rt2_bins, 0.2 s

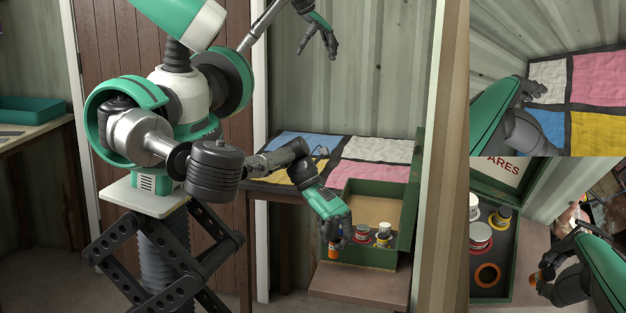R 446 -18 865, 0 0 -100, 96 -28 0, 14, tips 15 33 124, 24 62 125, 6 62 125, -10 42 57, -22 41 52. L 191 590 1172, -15 -13 -98, -76 -62 20, 96, tips 15 12 123, 21 -106 124, 4 -106 125, -13 -107 122, -28 -104 102. Base. Camera 770 -1115 1487, -43 83 -34, 89 45 -3

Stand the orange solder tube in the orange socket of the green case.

0 128 132 143 128 129 123 254 128 128 128 128 128 128 128 128 128 128 128 128 128 129 127 128 128 128 128 128 128 0 128 128 128 128 128 128 128 128 128 128 128 128 128 128 128 128 128 128
